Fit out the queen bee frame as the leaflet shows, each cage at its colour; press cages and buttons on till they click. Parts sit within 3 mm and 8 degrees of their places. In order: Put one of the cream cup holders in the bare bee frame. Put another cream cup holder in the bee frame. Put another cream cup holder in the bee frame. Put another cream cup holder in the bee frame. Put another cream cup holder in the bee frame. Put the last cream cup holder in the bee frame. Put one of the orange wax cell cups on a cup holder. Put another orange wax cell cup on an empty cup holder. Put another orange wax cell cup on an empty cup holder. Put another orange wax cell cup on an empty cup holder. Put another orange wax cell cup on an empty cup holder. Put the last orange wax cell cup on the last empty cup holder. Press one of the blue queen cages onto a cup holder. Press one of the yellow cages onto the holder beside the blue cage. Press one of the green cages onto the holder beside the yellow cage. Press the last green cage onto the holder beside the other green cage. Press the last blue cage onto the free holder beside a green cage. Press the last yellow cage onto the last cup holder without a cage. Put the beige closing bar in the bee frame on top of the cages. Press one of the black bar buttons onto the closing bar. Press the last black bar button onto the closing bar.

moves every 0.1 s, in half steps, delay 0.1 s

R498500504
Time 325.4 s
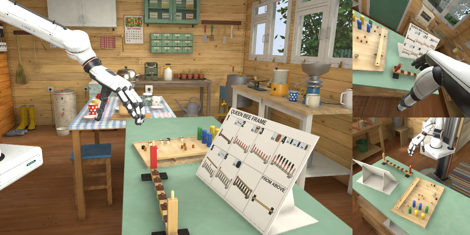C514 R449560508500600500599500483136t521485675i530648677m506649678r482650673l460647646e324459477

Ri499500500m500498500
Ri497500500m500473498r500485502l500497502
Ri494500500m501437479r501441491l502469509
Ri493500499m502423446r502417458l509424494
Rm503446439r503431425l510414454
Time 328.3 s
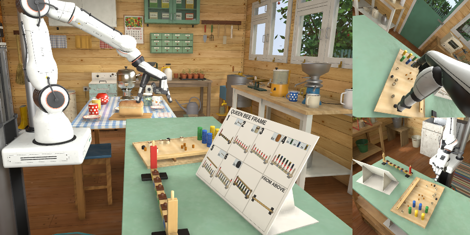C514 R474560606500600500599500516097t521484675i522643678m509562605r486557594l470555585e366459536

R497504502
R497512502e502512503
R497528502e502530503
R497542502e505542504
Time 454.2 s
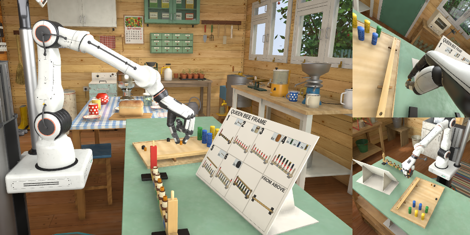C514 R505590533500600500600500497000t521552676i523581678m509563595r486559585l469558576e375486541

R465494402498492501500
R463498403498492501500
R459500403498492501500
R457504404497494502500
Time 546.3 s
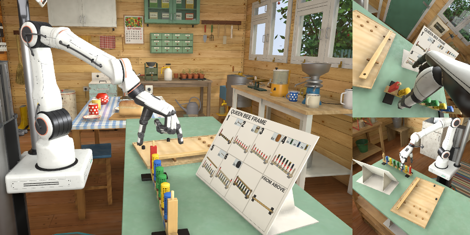C514 R488582509503600498600497505082t521495677i522635678m509562605r486557594l469556584e363487545

R519512535500522500500t500510500i500488500
R522510538499522498500t500510500i500487500
R522508538501522497500t500513500i500487500
R523508537501524497500t500511500i500488495
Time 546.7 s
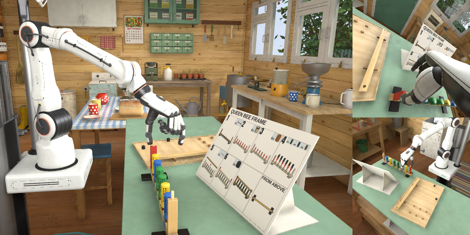C514 R493584516502600498599498488059t521510677i522618678m509562605r486557594l469556584e363487544

R522510538500524500500t500510500i500488487
R523510540500522500500t501508496i502488480
R522512538501522497500t500510489i502489485
R523512537501524497500t501510482i501497492
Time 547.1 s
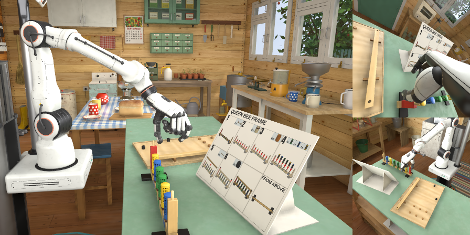C514 R498587524502600498596498471037t522523672i523601658m509562605r486557594l469556584e367486542

R523512537499524498500t500506486i500497498
R523512537500522500500t501504489i500497499
R522512538502522499500t501504495
R521512537499524498500t501504497i500498500
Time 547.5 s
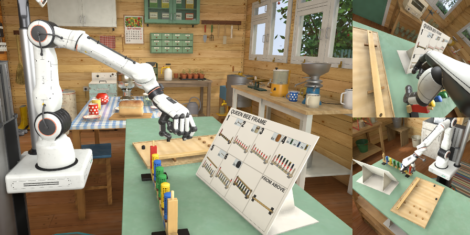C514 R504589532502600498589498454027t523531656i524597656m509562605r486557594l469556584e374486541

R522512536499524498500t501504499
R523512537499522498500
R523514537500522500500t500503500
R522514538500522500500
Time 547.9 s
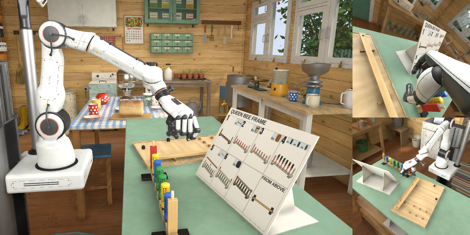C514 R509592539502600497579497439023t524535655i524596656m509562605r486557594l469556584e384487543

R522516538502522499500
R521516537500522500500
R522516536500522500500
R523516537500522500500
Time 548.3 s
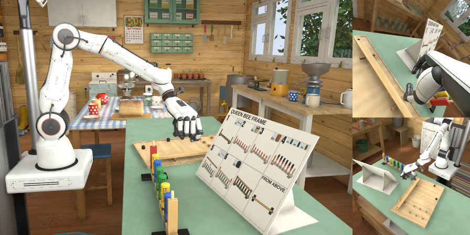C514 R514595547502600497567497426021t524536655i524596656m509562605r486557594l469556584e395489547

R522516536499522498500
R521518537499522498500
R521520537500522500500
R522520536500522500500
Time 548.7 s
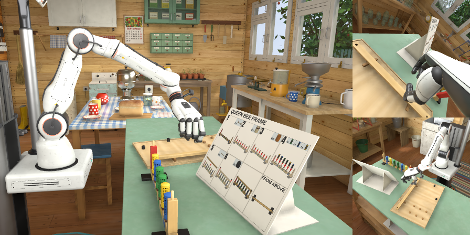C514 R519599555502600497553496415021t524536655i524596656m509562605r486557594l469556584e406493552

R522522536500522500500
R522526536502522499500
R521530534502520499500
R516528525500516500500
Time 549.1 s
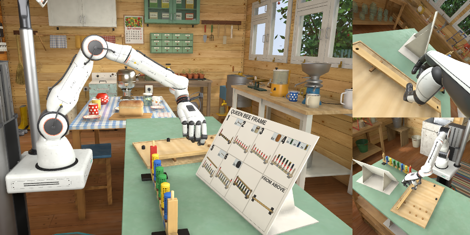C514 R525605562502600497538497408021t524536655i524596656m509562605r486557594l469556584e417500559

R508524516500508500500
R501516506500504500500
R499508503
hold
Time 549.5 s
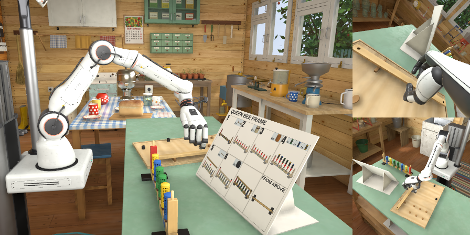C514 R526609564501600496534496406021t524536655i524596656m509562605r486557594l469556584e421503561

hold
R498514497
R499528494
R500534496502500499500
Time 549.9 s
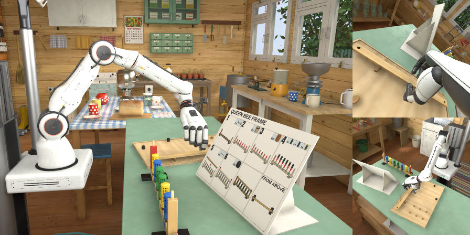C514 R526612564501600497534497406021t524536655i524596656m509562605r486557594l469556584e422504561

R500526500
R498518501
R498514501
hold
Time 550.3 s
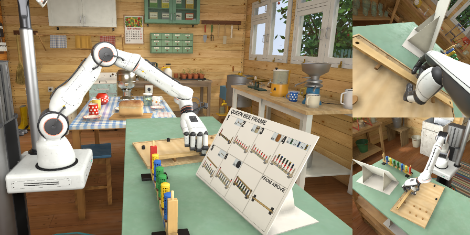C514 R527617564501600497534497406021t524536655i524596656m509562605r486557594l469556584e424505561

hold
hold
R497500502t501504499i501495500
hold
Rt501504500i501495500
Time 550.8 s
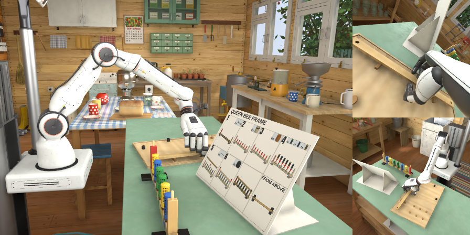C514 R527617563501600497534497406018t524538654i524594656m509562605r486557594l469556584e424505561

Ri500495500
Rt500502500i500495500
R498500501500502500500t500502500i500495500
Rt500503500i501495500
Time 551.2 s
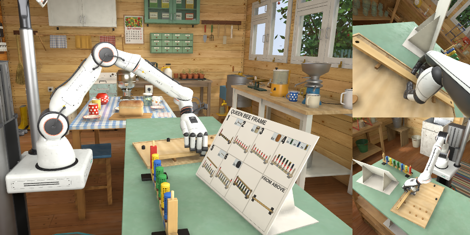C514 R527617564501600497534497406012t525542655i525588657m509562605r486557594l469556584e424505561

Rt500504500i500498500
Rt500500499i500499499
Rt500503498i500496498m500500497r500500498l501500498
Rt500505497i501493496m500499495r500500496l501501496
Rt500507498r500500496
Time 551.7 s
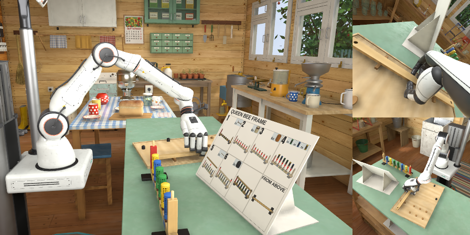C514 R527617564501600497533497406009t525543654i525585656m509562603r486557592l470556582e424505561

Rt500508498i501492497m500500495r500500496l501501496
R498496501499502498500t501508498i501493498m500500495r500500496l501501497
R498490501t501507498r500501496l501501497
R497482502m500500496r500501496l500501497
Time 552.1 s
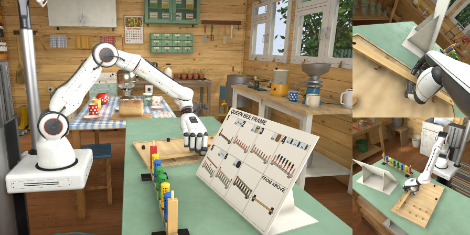C514 R527616563502600497532497405008t524544654i525585657m509561596r486557586l470557578e424505561

R498478501m500500496r500501496l500501497
R497474499
R492462498498498501500m500501496r499501496l500501497
R485446495500494500500
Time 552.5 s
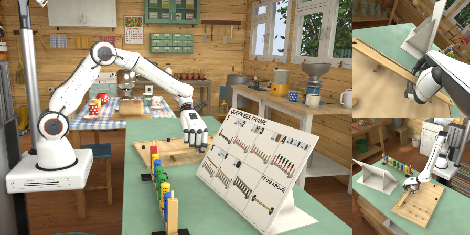C514 R526610563502600497533496406008t524544654i525585657m509562592r486558582l470559574e421503560

R470432486500488500500
R455426474498484501500m500502498r500502499l500500499
R447426465498478501500
R441432454499474503500
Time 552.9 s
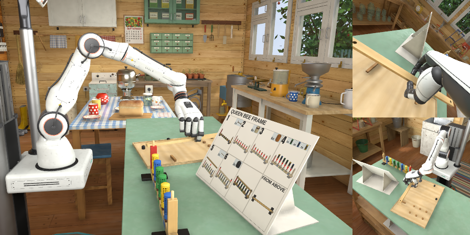C514 R518595558502600497544496410009t524544654i525585657m509564589r486560580l469559573e406493554

R440438445499470503500r499502499
R443444439498468501500
R447450434498468501500
R454456430498468501500
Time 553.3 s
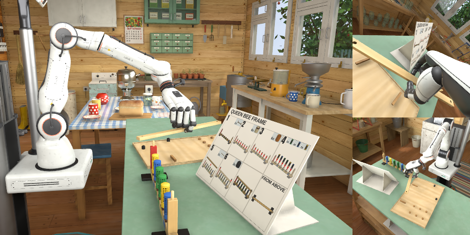C514 R506583544502600497565496424009t524544654i525585657m509564589r485561579l469559572e384487544

R461460426498466501500
R466464422498466501500
R473466418498466501500
R477472418498468501500
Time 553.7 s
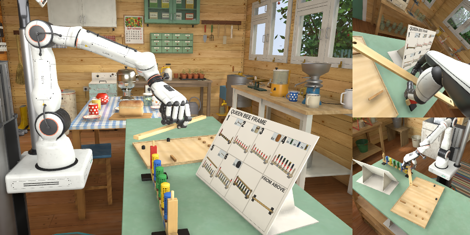C514 R499575527502600497582497443009t524544654i525585657m509564589r485561579l469559572e367486541

R483476419498470501500
R486480424497470499500
R489482426497472499500
R489484429497474499500
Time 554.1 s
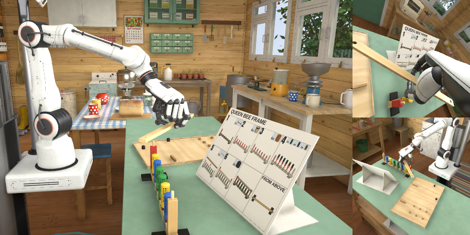C514 R497571510502600497593497464009t524544654i525585657m509564589r485561579l469559572e363487543

R492488427497474499500
R492490427499474498500
R492492427499474498500
R491494421497470499500
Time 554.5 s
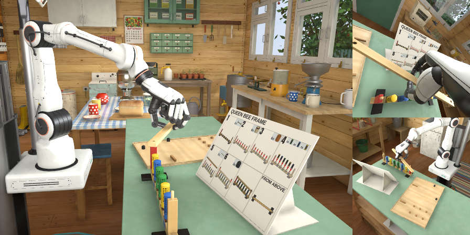C514 R496569494503600497599497483009t524544654i525585657m509564589r485561579l469559572e369486543

R488500413498468501500
R486506410498468501500
R482514407498468501500
R480524418498470501500
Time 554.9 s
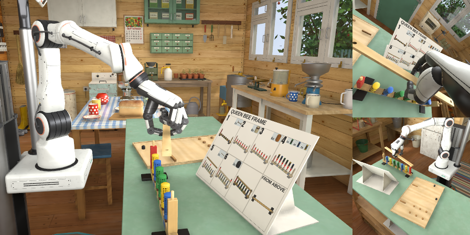C514 R494570474503600497600497508009t524544654i525585657m509564589r485561579l469559572e380486535

R481534436499476498500
R485536457499484498500
R492530479498492501500
R496522493
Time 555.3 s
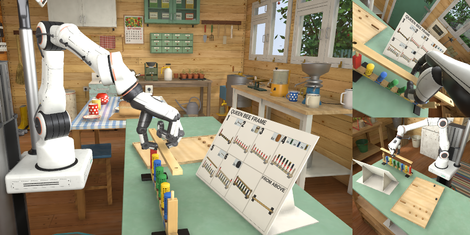C514 R491577463504600497598496521009t524544654i525585657m509564589r485561579l469559572e387488526

R496512500
R497504502
hold
Rt502507497
hold
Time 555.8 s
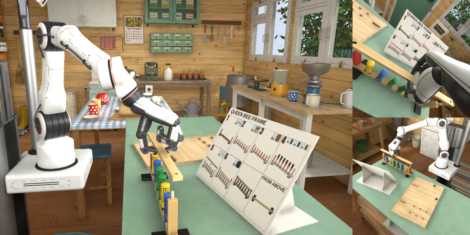C514 R491579463504600497598497521009t524544654i525585657m509564589r485561579l469559572e387488526

hold
R497502502500502500500
R497506502499504498500
R497508502499506498500
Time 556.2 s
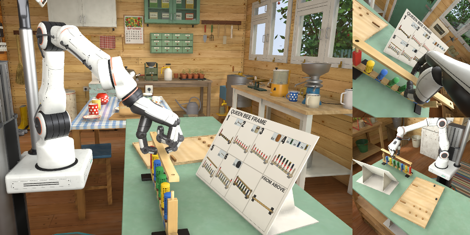C514 R491580463504600496598497520009t525544654i525585657m509564589r485561579l469559572e387488526

R494508501
R495510503497502499500
R497510502
R499510503497500499500
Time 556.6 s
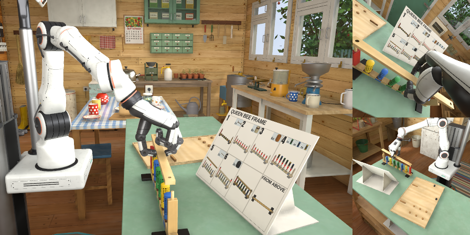C514 R491582463504600495598497518009t526544654i525585657m509564589r485561579l469559572e386488527

R497510502496500500500
R497506502
R497502502
R498500501
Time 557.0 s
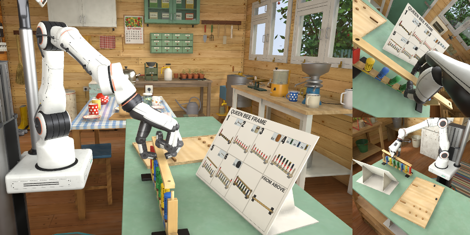C514 R491584463504600493598497518009t526544654i525585657m509564589r485561579l469559572e386488527

hold
hold
hold
R497502502
R498504504497496499500
